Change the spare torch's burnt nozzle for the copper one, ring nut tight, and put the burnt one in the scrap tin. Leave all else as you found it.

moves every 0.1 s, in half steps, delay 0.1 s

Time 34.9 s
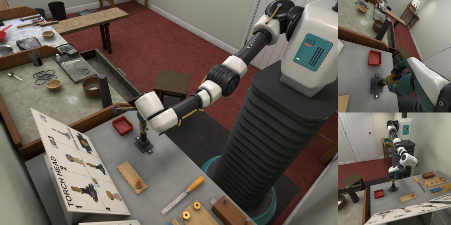C545 R483666399501600500477500597028t516527624i524569625m506569625r491540564l479539557e557621414

R504502499500408502500t500513497r500500497
R502502500500400500500l501501498
R502500500500394500500m500493498r500500497l501501498
R504500499500394502500
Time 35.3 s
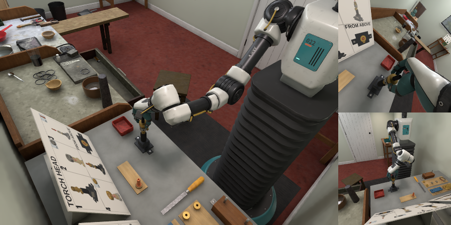C545 R483666400501600500422501562027t516526624i523568625m506568625r491540561l479540554e568638422

R504502499500396502500r499500497l500500498
R502502500500396500500
R502502500500394500500
R502502500500394500500r500501499l500501499
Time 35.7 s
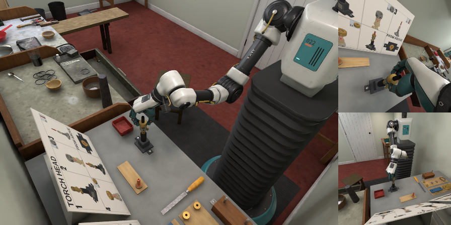C545 R483666400500600500400500491027t515526624i523568625m506568625r490540558l479540552e573648435

R502502500500396500500
R502502500498396498500
R502502500498396498500r500502499
R500502500500396498500
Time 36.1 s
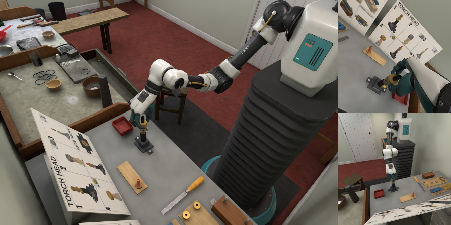C545 R483666400500600500433500426027t515526624i523568625m506568625r490541557l478541551e565648451

R500502500500396498500
R500500500500394498500
R500500500500396498500
R502500500498402498500
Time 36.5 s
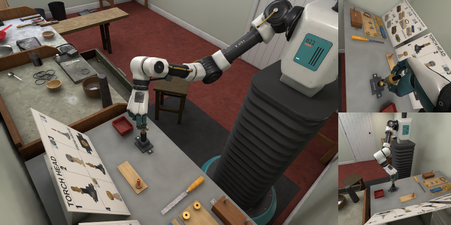C545 R483666400500600501502501400027t516526624i523568625m506568625r490542556l478541551e552638455

R502500500498420500500
R502500500500434500500
R502500500502442500500
R502500500500460500500
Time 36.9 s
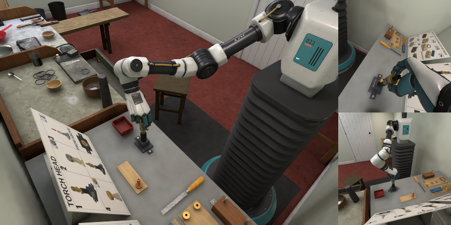C545 R483666400500600500555500416027t516526624i523568625m506568625r490542556l478541551e542623444

R502500500500480500500
hold
Rt499514496r499501499
Rt499512497i500494499m500494498
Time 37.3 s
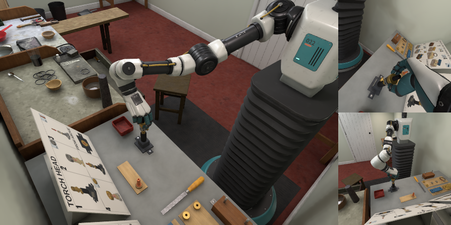C545 R483666400500600500566500425027t516526624i523568625m506568625r490542556l478541551e539614438

Rt499506499i500497500m500497500r500501500
R502500500500502500500t500499500i500501500m500501500r501499500
R502502500500518500500t500497500i499502500m500502500
R502502500500542502500t500496500i499504500m500504500
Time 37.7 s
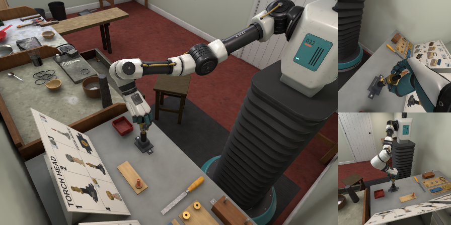C545 R483666400500600500564500423030t516525625i524570625m506569626r490542556l478541551e539614438

R504502501500556502500t500496500i500504500m500504500
R504500501500564500500i500502500r500500501l500500501
R504500499500580500500r500498503l500500503
R504502499500594500500r499499505l500499503
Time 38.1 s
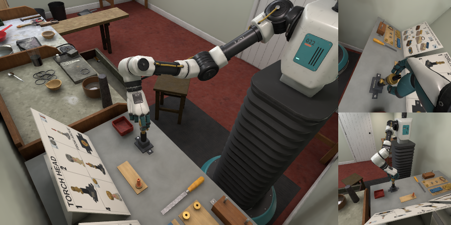C545 R483666400500600501528501404038t516520625i523573626m506573625r491542557l478541552e545628448

R504502499498604500500l501498505
R504500497498606500500r500500502l500499503
R504500497500604500500t499500500r500501504l500500503
R504502497500604500500l500500502
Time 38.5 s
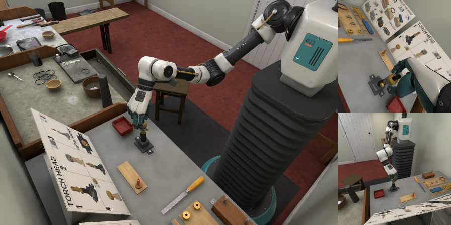C545 R483666400500600500456500410038t516520625i523573626m506574625r490541561l478540557e557642456

R504502497500604502500r500500502
R504502497502604502500r500500502
R502502498502604500500r500499501l500500501
R501502496502604500500r500499501
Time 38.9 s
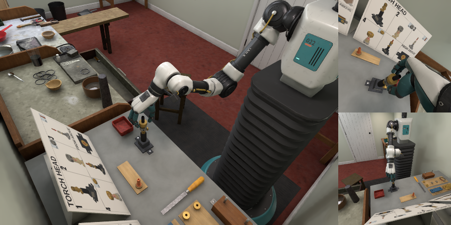C545 R483666400500600499407500464038t515520624i523573626m506574625r490541565l478540558e569649446

R501502496502606500500l501499501
R501502496504604499500
R501500496504606499500
R502500498504604499500
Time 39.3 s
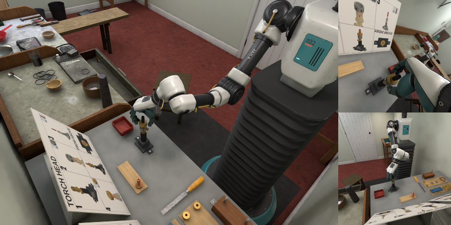C545 R483666400500600499407501537038t515520624i523573626m506574625r490540566l479539560e573646430

R502500498502606500500
R502500498502602500500
R502498498502592500500
R502498498502582500500
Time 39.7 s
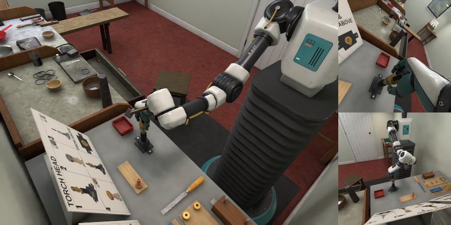C545 R483666399500600500456500590038t515520624i523573626m506574625r490540566l479539560e564633419

R502498500500560500500
R502498502500532500500
hold
hold
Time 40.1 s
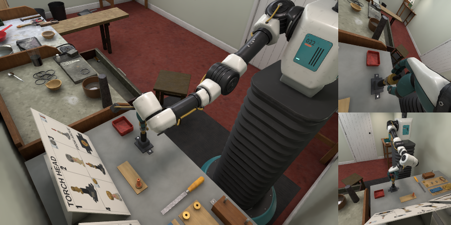C545 R483666399500600500490500600038t515520624i523573626m506574625r490540566l479539560e556618414

hold
Rt500505500i500495500m500495500
hold
R502500500500498500500t500505500i500495500m500495500
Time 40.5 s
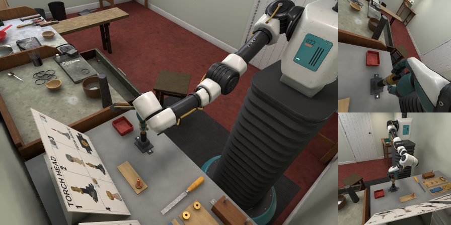C545 R483666400500600500490500600033t515523625i523571626m506571626r490540566l479539560e555618414

Rt500505500i500499500m500495500
R504500499500498500500t500503499i500498499m500498499
R504502497500494500500t501509498i500495499m500496498r500501498l500501498
R502502498500468500500t501514496i499493498m500494497r500500497l500500497
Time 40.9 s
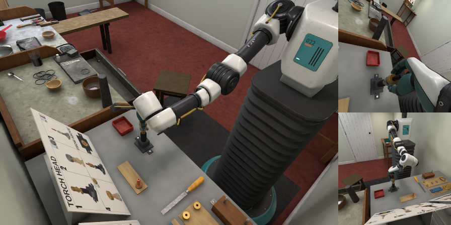C545 R483666400500600500489500599029t515525625i524569625m506569626r490540566l479539560e556619414

R502500500500438500500i499492498m500493497r500500497l501500497
R504500499498420500500t501513496i499492498m500492497r500500497l501500497
R504500499498404500500m500492498r500500497
R504500499500392500500r500500497l500500498
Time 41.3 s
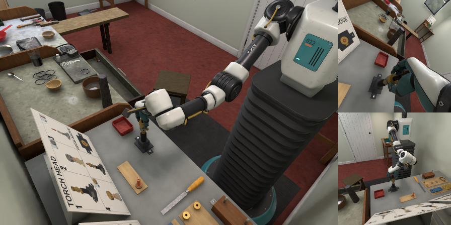C545 R483666400501600499447501584027t515526624i524568625m506568625r490540562l479539556e563631418

R504500499500388502500t501513497r500500497l500500498
R504500499500386502500
R502500502500384500500r500501498l500501498
R502500502500384500500
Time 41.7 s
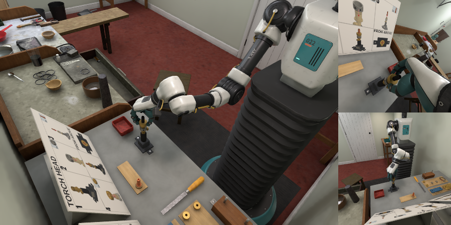C545 R483666400500600500402500520027t515526624i524568625m506568625r491540559l479540553e573645429

R502500500500386500500
R502500500500384500500t500514497r499501499l500501499
R502500500498382500500
R502500500498384498500
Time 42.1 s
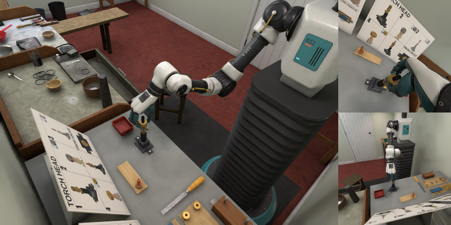C545 R483666400500600501420500441027t516526624i524568625m506568625r490541557l478541552e568649447

R502500500500386498500m500494498r500501499l500501499
R500500500500386498500
R500500500500388498500
R500500500500392498500
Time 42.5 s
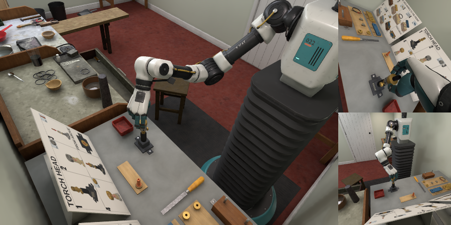C545 R483666400499600501489501401027t516526624i524568625m506568625r490542556l478542551e555640456

R500500500500410498500
R502500500500426498500
R502500500500436500500t498514497r500501500
R502500500500448500500
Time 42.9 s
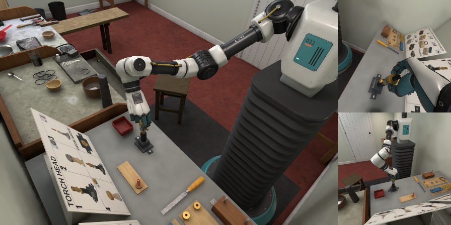C545 R483666400500600500548500412027t516526624i524568625m506568625r490542556l478542551e543625446

R502500500502470500500
R502500500502490500500
hold
hold
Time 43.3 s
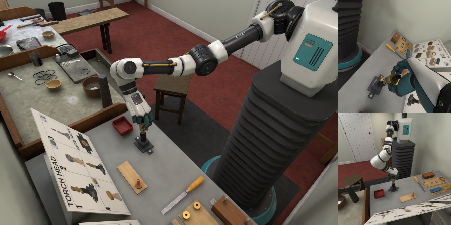C545 R483666400500600500564500423027t515526625i524568625m506568625r490543556l478542551e540616439

Rt499509498i499496499m500496499
R502500500500504500500t500501500i500499500m500499500
R502500500500526500500t500498500i500502500m500502500
R502502500500550500500t500496500i500504500m500504500
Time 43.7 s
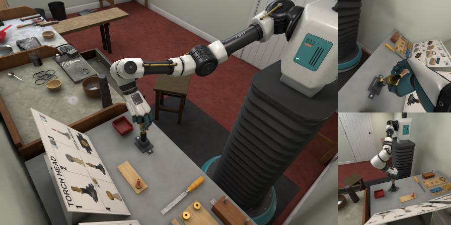C545 R483666400500600500561500421029t516524625i524569625m506568626r490543556l478542551e540616439

R502502502500560500500t500495500i500505500m500505500r500499501l500499501
R504502501500570500500i500504500r500500503
R504502499500588500500t500498500i500501500r500499504l501498505
R504502499500604500500r500497504l501499503
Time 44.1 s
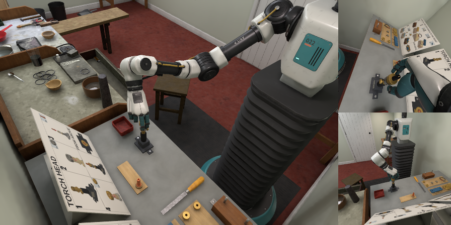C545 R483666400500600500519500402039t515520625i524574625m506573626r490542558l478541552e546630449

R504500499500612500500r500497504l501499506
R505500497500612500500r500498504
R505502497500614502500r500500502l500499504
R504502497500614502500r500500502
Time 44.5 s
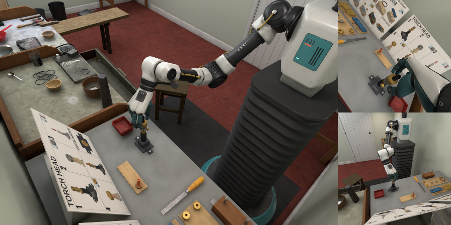C545 R483666400501600500444500417039t515519625i524573625m506574626r490539564l479539558e559644456

R502502498500616500500
R502502498502616500500r500501502
R502502498504614499500
R501500496504614501500
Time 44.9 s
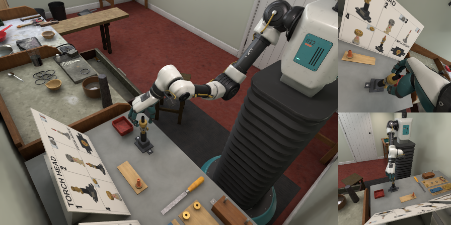C545 R483666400501600499401500485039t515519625i524573625m506574626r490540566l478539560e571649441

R501502496504616499500
R501502496502614500500
R502500498502612500500
R502498498504610499500
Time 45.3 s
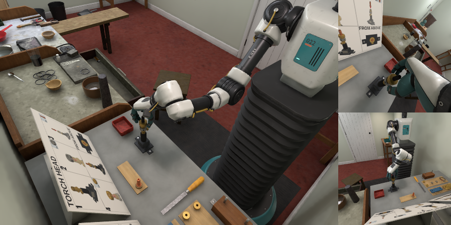C545 R483666400500600498422501563039t515519625i524573625m506574626r490540566l478539560e571642426

R502498498504600499500
R502500498502590500500
R502500500500564500500
R502498502500530500500
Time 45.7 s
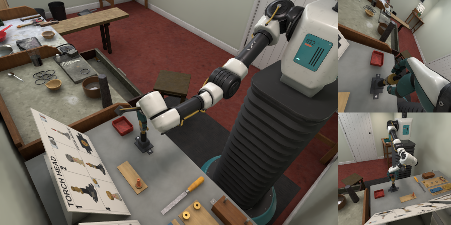C545 R483666399500600500480500598039t515519625i524573625m506574626r490540566l478539560e559625415

hold
hold
Rt500502500i500499500m500498500
Rt500506500i500495500m500494500
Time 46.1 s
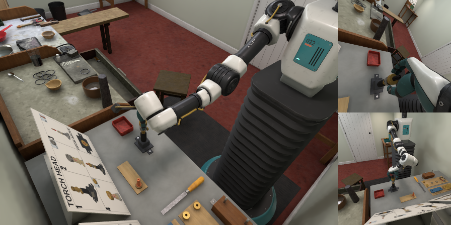C545 R483666400500600500487500599039t515520625i524573625m506574626r490540566l478539560e556620414

R504500499500498500500
Rt500506500i500495500m500494500
Rt500501499i500495500m500499499
R502500498500498500500t500505498i500498499m500497498
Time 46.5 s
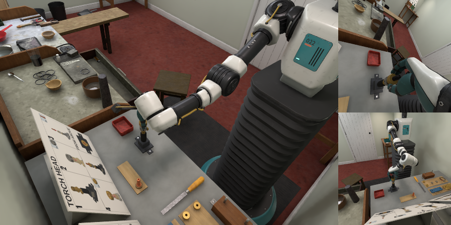C545 R483666400500600500486500599029t515524625i524569626m506569626r490540566l478539560e557620414

R502500498500492500500t500511498i499496499m500494498r500500497l501501498
R502500498500464500500t501516496i499494498m500492497
R504500499500434500500t501514497r500500497l501500497
R504500499500412500500i499493498r500500497l500500498
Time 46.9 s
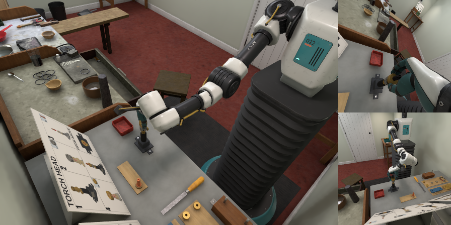C545 R483666399501600500469500595027t515526624i524569625m506568625r490540564l479540558e558624415

R504500499498398500500r500500497l500500498
R502500500498392500500r500500497l500500498
R502500500500388502500
R502500500500388502500m500493498r500500497l500501498
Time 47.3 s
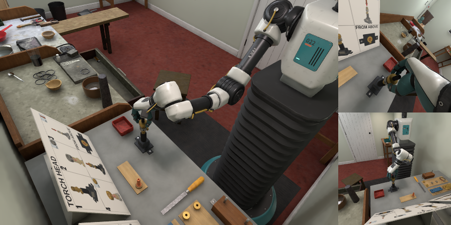C545 R483666400501600499413501550027t516526624i524568625m506568625r490540560l479540555e570641424

R502500500500388502500
R502500500500388500500r500501498l500501498
R502500500500388500500
R502500500500388500500
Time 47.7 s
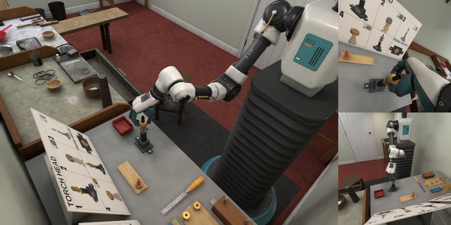C545 R483666400500600500404501473027t516526624i524568625m506568625r491541558l478541553e572649439

R502500500500386500500t500513497r499501499l500501499
R502500500498386498500
R502500500498388498500
R502500500500388498500t500514496r500502499l500500499
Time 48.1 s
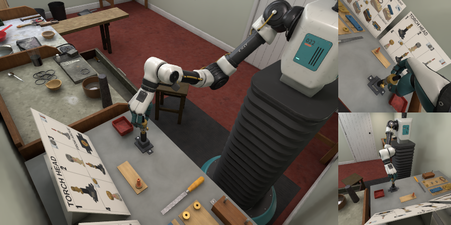C545 R483666400500600501454500411027t516526624i524568625m506568625r490542557l478542552e561645454

R500500500500390498500
R500500500500398498500
R502500500498414498500
R502500500500426500500
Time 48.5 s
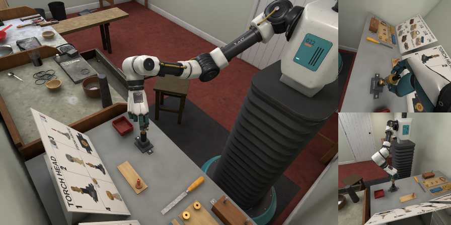C545 R483666400500600501527501404027t516526624i524568625m506568625r490543556l478542551e547632451

R502500500500436500500
R502498500500458500500
hold
R504500499
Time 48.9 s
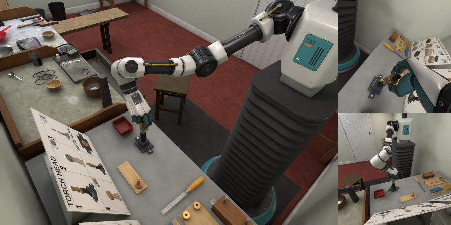C545 R483666400500600500561500421027t516526624i524568625m506568625r490543556l478542551e540618440

hold
hold
Rt499510498i499495499m500495499
R502500500500506500500t500503500i500498500m500498500
R502500500500528500500t500499500i500501500m500501500
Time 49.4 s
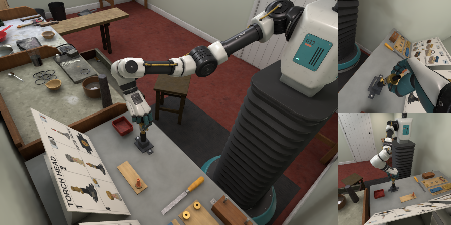C545 R483666400500600500560500420028t516525624i524568625m506568625r490543556l478542551e540618440

R502500500500552502500t500497500i500503500m500503500
R504500501500568500500t500497500i500504500m500504500
R504502501500582500500i500503500
R504502499500598500500t500498500i500501500m500503500r500498504l500499503
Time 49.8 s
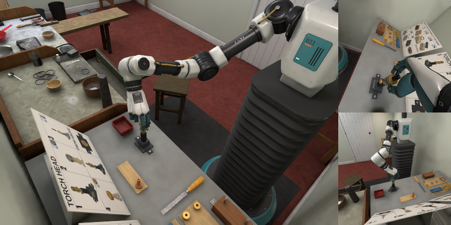C545 R483665400500600500526500403035t515522624i524572625m506571626r490543556l478542551e545629448

R504502497500604500500t500498500i500501500r500499503
R505500497498606500500r500498507l501498506
R504500497500606502500r500499504l501499504
R504502497500608502500r500500504l500500503
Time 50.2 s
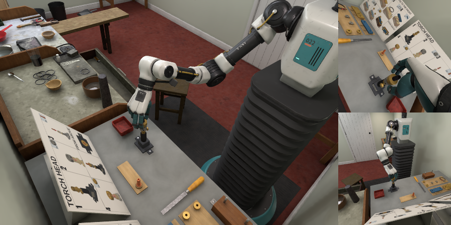C545 R483665400500600500454500411038t515520625i524573625m506574626r490541561l478540556e557643456

R502502498500608500500r500500502l500500502
R502502498502606500500m501500500r500500502l501499502
R502502498502608500500l501500501
R502502498502606500500r500499501l501500501
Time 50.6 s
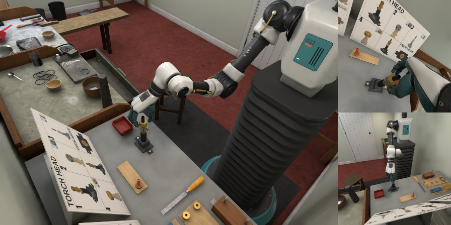C545 R483665400501600499405500469038t515520625i524573625m506574626r490541565l479539559e569649445

R502502498504608499500r500499501l500500501
R501502496504608499500
R503502495504608499500r500500501
R502500498504608499500
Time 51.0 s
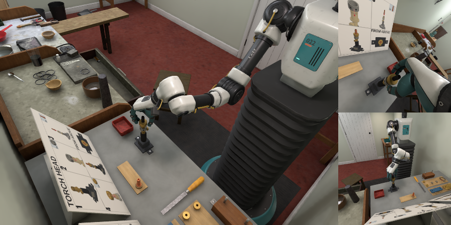C545 R483666400500600499410501544038t515520625i524573625m507574626r490540566l479539560e572645429

R502500498502606500500
R502498498502602500500
R502498498502588500500
R502498500502568500500
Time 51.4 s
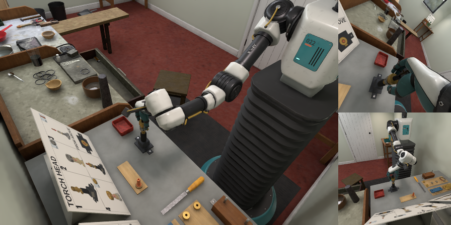C545 R483666399500600499463500593038t515520625i524573625m507574626r490540566l479539560e563631418

R502500500500556500500
R502500500500552500500
R502498502500536500500
R502498502500516500500
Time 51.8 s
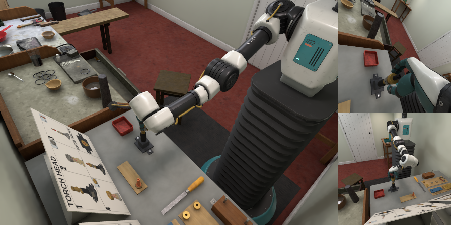C545 R483665399500600500503500600038t515520625i524573625m507574626r490540566l479539560e553614413

hold
hold
Rt500504500i500497500m500496500
R504500499500498500500t500505500i500496500m500494500
Rt500505500i500496500m500494500
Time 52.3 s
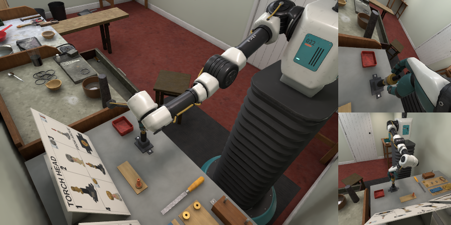C545 R483665400500600500506500600037t515521625i524573625m507573626r490540566l479539560e552610412

R502500500500498500500t500505500i500496500m500494500
R502500500500498500500t499500500i500495500m500499499
R502500498500494500500t500503499i500499500m499497499
R502502498500476500500t500510498i499498499m499494498r500500498l500500498
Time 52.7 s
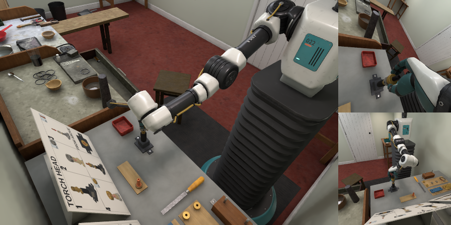C545 R483665400500600500505500600029t515524625i524569626m507569626r490540566l479539560e552611412

R504502497500456500500t501514497i499496499m500493498r500500497l501500497
R504502499500446500500t500510498r500500497
R504500499500434500500t500511497i499494499m500492497r500500497l501501497
R504502499500416500500t499513496i499493498m500491496r500500497
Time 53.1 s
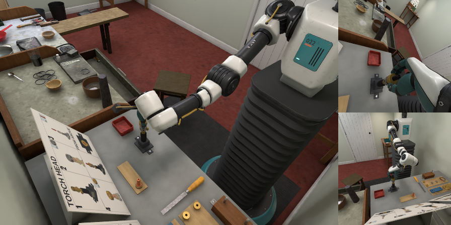C545 R483665399501600500479500598027t516526624i524569625m506569626r490540563l479539557e558622415

R504502499498402502500m500491497r500500497l500500498
R504500499498398500500r500500497l500500498
R504500501500396500500l500500498
R502500500500396502500r500501497l500501498
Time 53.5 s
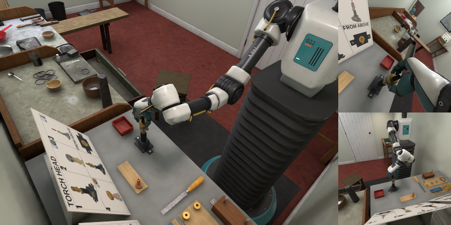C545 R483665400501600499424501565027t516526624i524569625m506568626r490540560l479540554e569639423

R502500500500396502500
R502500502500396500500
R502500502500396500500t500513497i499494499r499501499l500501499
R502500500500396500500
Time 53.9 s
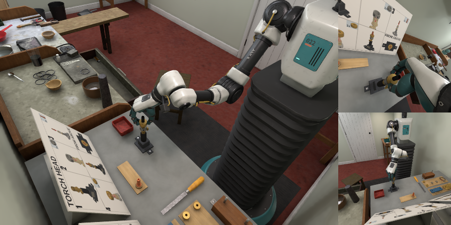C545 R483665400500600500400500496027t516526624i524568625m506568626r490541557l479541552e573648436

R502500500500396500500
R502500500498396498500m500492497r500501499
R502498500498396498500
R500498500500396498500
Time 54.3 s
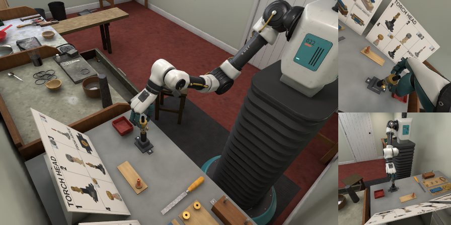C545 R483665400499600501429500429027t516526624i524568625m506568626r490542556l478542551e565647452

R500498500500396498500
R500496500500396498500
R502494500498416498500
R502496500498456498500
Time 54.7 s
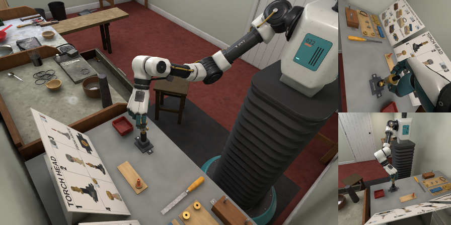C545 R483665400499600501497501400027t515526624i524568625m506568625r490542556l478542551e551637454

R502500502500486498500
hold
hold
R502488500
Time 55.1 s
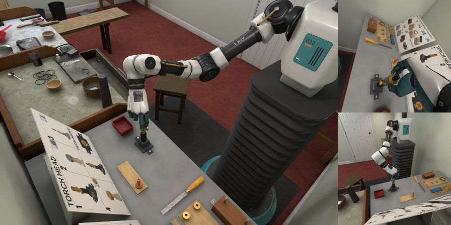C545 R483664400500600500517500401027t515526624i524568625m506568625r490542556l478542551e548632452

R502476500
R502466500
R502462500
R504454497500500502500
